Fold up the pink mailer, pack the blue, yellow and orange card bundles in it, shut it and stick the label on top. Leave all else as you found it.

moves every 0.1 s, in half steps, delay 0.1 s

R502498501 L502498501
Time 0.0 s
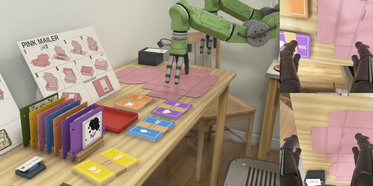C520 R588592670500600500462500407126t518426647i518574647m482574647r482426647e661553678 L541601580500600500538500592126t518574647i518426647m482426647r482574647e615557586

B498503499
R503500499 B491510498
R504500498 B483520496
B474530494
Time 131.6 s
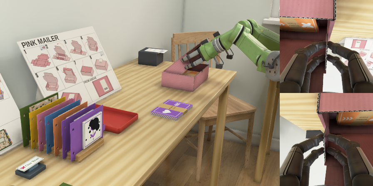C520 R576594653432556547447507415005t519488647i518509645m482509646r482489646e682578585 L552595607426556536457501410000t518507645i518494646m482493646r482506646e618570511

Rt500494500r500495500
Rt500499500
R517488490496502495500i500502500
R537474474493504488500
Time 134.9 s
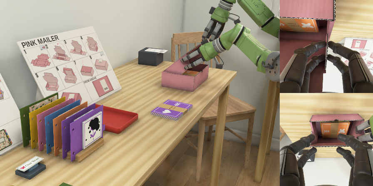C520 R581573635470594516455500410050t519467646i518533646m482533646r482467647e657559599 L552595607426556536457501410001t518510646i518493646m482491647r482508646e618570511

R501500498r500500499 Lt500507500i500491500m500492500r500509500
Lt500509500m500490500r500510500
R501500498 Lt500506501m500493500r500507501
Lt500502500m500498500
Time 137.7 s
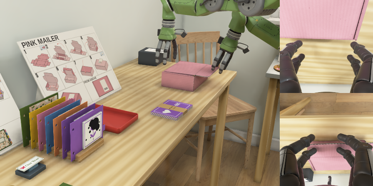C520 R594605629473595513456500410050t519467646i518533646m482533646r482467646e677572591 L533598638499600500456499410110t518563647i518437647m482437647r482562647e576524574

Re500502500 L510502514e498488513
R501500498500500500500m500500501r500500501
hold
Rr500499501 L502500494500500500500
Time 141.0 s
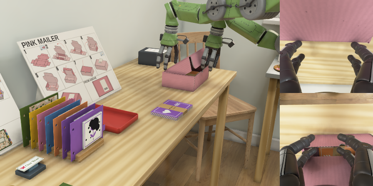C520 R583605634489599505456500410050t519467646i518533646m482533647r482466647e656569600 L535605641494600504456500410112t518564646i518436646m482437647r482563646e579532574

Rr500501500
hold
Lt501494501i500504501
L507514493
L508486488498500499500i500504502
Rm500500501 L511454483498500496500
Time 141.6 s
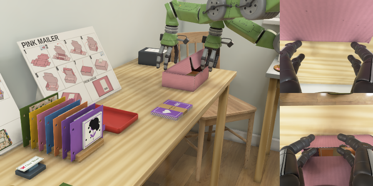C520 R583605634491600504456500410050t519467646i518533646m482533646r482466646e654568601 L535605641493600503456500410111t518563646i518436646m482437647r482563646e579532574

L524438468496502492500i500505502
L537440450495502489500t500503500i500500499
R501506498 L556452443t499504499i500498499
L566462453t499504500i500497499
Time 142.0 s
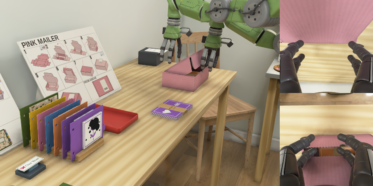C520 R583605634491600504456500410050t519467646i518533646m482533647r482467646e654568601 L538596636497600501456500410102t519558647i518440648m482437647r482563646e581533568

Rr500501501 L559490467498500496500t500503499
L542520478
L527534485
R501504498 L522536489
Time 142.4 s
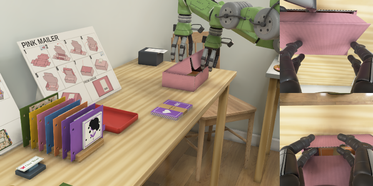C520 R583605634491600504456500410050t519467646i518533646m482533647r482467646e654568601 L550591628499600501456501410110t519563647i518437647m482437647r482563646e589538560

R506494495504500505500r500500501 L516530491
R517486492508500513500 L512524493
R543480493513500523500 L512530493
R565478501517500531500t500502500i500497500m500496499r500504499 L512538493i500501500
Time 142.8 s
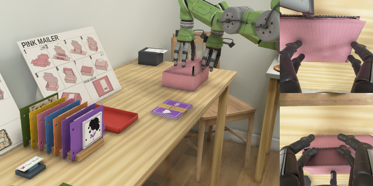C520 R584605634489599505456500410050t519467646i518533646m482533647r482467647e658569599 L553597626500600501456501410111t519563646i518436647m482437647r482563646e591542558

R550466534535498538500t500508500i500492500m500491499r500510499 L509538494
R514454572549494541500t500512500i500488500m500488499r500511499 L505528496t500502500i500498500m500498499r500502500
R481456591557488537500t500504500i500494499m500494499r500506499 L502494497t500503500i500498500m500497499r500503500
R462466598558482528500t500512497i500482495m500481495r500518495 L493458495t500496500i500504500m500502499r500496500
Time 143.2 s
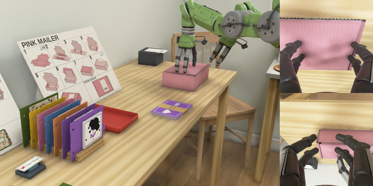C520 R593598639466591523457507410042t519471646i518529646m482528647r482472647e676574589 L555604625500600500456500410111t519563646i518436646m482437647r482563646e592545558

R443482597558474515500t500503500i500497500m500497500r500502500 L466448475t500489500i500510500m500508500r500489500
R429494597557468505500t500507498i500491498m500491498r500509498 L439460451t500487500i500513500m500513500r500487500
R419502597557464498500t500514495i500482493m500483493r500518493 L425470439t500490500i500513500m500513500r500487500
R416506598556464492500t500498501i500504502m500505502r500496502 L427472440i500513500m500513500r500487500
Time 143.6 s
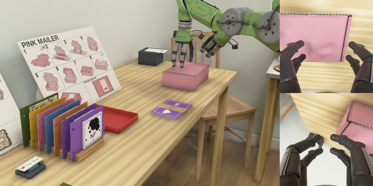C520 R583593660446570548468536412020t519481645i518517645m482516645r482484645e673578589 L550597622500600500456500410101t519558646i518441646m482440646r482558646e589542555

R418512599557466488500i500508503 L454484461t500497500i500513500m500513500r500487500
R421518598558470486500r500486505 L484494484t500496500i500513500m500513500r500487500
R427528600560474480500 Lt500493500i500512500m500513500r500488500
R430536600560480473500m500502500 Lt500491500i500512500m500512500r500488500
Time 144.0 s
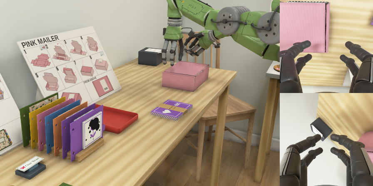C520 R563595684436550558495573432023t519480646i518519646m482519646r482481646e660581599 L538593613500600500456501410076t519550646i518458646m482458646r482541646e585541552

R433544602560486469500 Lt500490500i500512500m500512500r500488500
R438546594557488469500 Lt500490500i500510500m500510500r500494500
R461530558539492478500 Lt500488500i500505500m500505500r500495500
R485510519 Lt500488500i500503500m500504500r500496500
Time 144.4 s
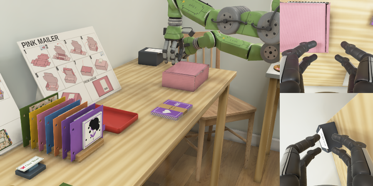C520 R548604705437537569519593467026t519479646i518521646m482521646r482479647e646580611 L538593613500600500456500410051t519539646i518472646m482471646r482529646e585541552

Lt500499500m500501500r500498500
Lt500491498i500517496m500517496r500483496
Lt500498500i500501500m500501500r500499500
Lt500496501
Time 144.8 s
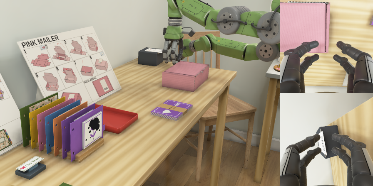C520 R546605708438534570523594474026t519479646i518521646m482521646r482479647e644579613 L538592613500600500456500410038t519530646i518477646m482476646r482524646e585541552

L498500499t500499501
L498500499m500496501
hold
hold
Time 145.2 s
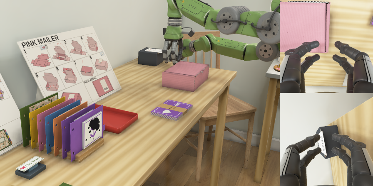C520 R546606708438535570523594474026t519479646i518521646m482521646r482479647e644579613 L538593613500600500456500410034t519526647i518476646m482476646r482524646e585540552

R478500507t500502500i500498500m500498500r500503500
R457504517i500497499m500497499r500503499
R456504518t500506498i500492497m500492497r500509497
R469504510t500501500i500500501m500499500r500501500
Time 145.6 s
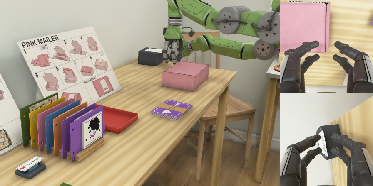C520 R542606710438534570523594474023t519480646i518519646m482520646r482481647e640578616 L538593613500600500456500410034t519525646i518476646m482475646r482524646e585540552

R484498501t500504499i500495499m500495499r500505499
R497496498t500499501i500502502m500502502r500498502
Rt500501500i500497500m500498500r500503500
Rt500505499i500492498m500493498r500508498
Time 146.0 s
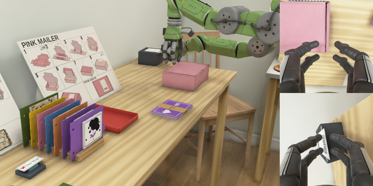C520 R537607712438534570523594474016t519484646i518515646m482516645r482485646e636576619 L538593613500600500456500410034t519525646i518476646m482475646r482524646e585540552

Rt500503500i500497500m500497500r500504500
Rt500503501i500497501m500498501r500503501
Rt500502501i500499502m500499502r500501502
Rt500503501i500497501m500497501r500503501
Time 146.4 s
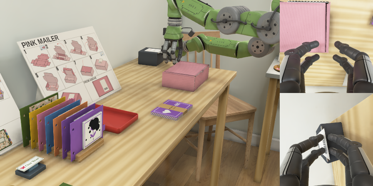C520 R538607712438534570523594474009t519487646i518511645m482512645r482490645e636576619 L538593613500600500456500410034t519525646i518476646m482475646r482524646e585540552

Rt500505500i500495500m500496500r500505500
Rt500505500i500494500m500495500r500506500
Rt500505500i500494500m500495500
R502496497t500505500m500495500r500501499
